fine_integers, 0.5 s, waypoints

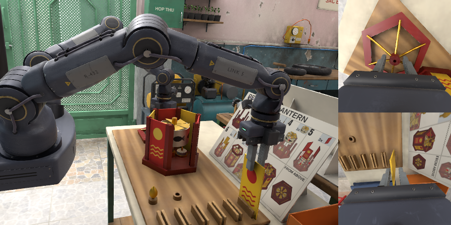R 630 -394 917, 0 0 -100, 100 0 0, 23. L 553 151 825, 0 0 -100, 54 -84 0, 48. Base. Camera 181 -894 1251, 34 89 -31, 94 -34 7
63045,-39447,91659,22201,22209,-72,2316,55261,15108,82507,30116,8856,15,4765,0,0,0

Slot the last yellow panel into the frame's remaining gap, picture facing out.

63012,-39415,91642,22189,22215,-64,28,55190,15102,82502,30150,8866,-26,0,19,2,2
